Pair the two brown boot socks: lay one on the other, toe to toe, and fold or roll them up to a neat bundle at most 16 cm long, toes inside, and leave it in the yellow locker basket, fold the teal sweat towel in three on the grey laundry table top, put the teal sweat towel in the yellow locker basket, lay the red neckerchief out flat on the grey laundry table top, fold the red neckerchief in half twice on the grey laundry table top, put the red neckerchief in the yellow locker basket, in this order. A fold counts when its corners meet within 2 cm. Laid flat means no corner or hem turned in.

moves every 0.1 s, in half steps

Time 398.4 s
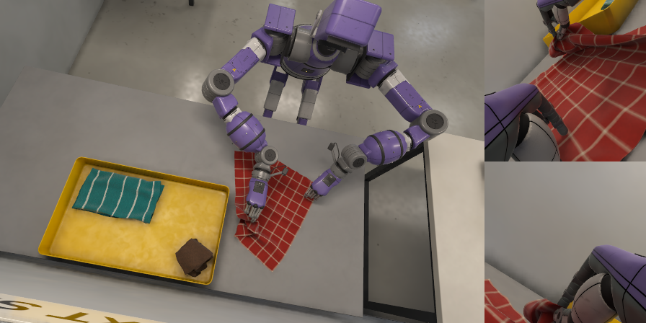C569 R535747289483576438481435426000t516538623i517553624m507545563r490543556e500703391 L597765320490599490570514570024t515480624i515425625m507456575r490460566e688705367

L522508522500498500500e521498514
L539508541t501503500
L553508556
L561508563t501508501
L563508567t500508501
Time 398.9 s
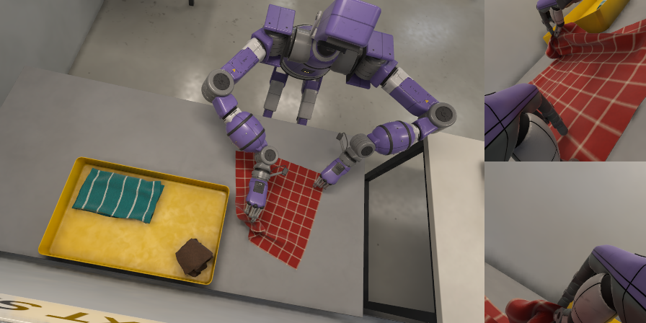C569 R535747289483576438481435426000t516538623i517553624m507545563r490543556e500703391 L607765331490599489570515570020t516476623i515425625m507456575r490460566e699705376

L561506568t500509502
L560502566t500510502
L547482548t500511502
L525448523t500509501e525476537
L500436487500498500500t500501500
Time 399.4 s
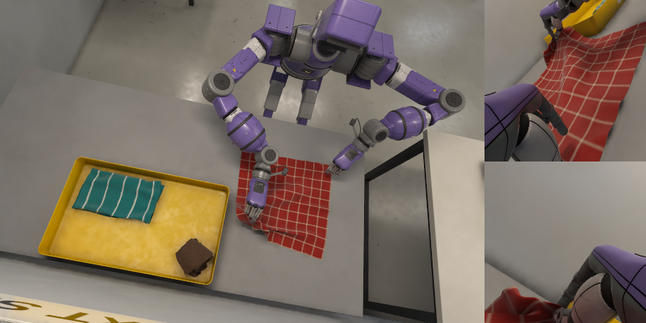C569 R535747289483576438481435426000t516538623i517553624m507545563r490543556e500703392 L619760344490599490570514570030t515486625i515425625m507456575r490460566e711705391

L479456450502494499500t500496499
L471482425502492499500t500495499
L467488418500492500500
L466490416500492500500
L467490418498492501500t500499500e450486449
